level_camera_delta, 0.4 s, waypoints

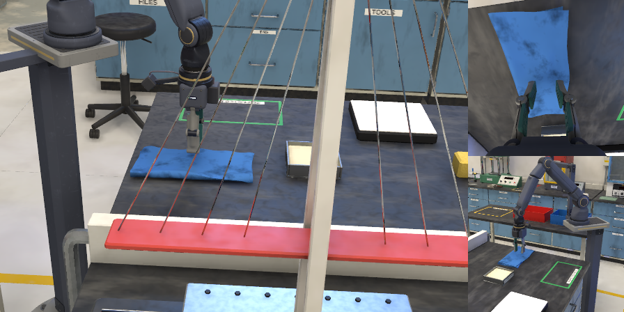R -60 592 1199, 0 100 0, 11 0 99, 36. Camera 1467, 2 46 89, 100 -3 0

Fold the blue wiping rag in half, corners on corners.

R500532499500497500500
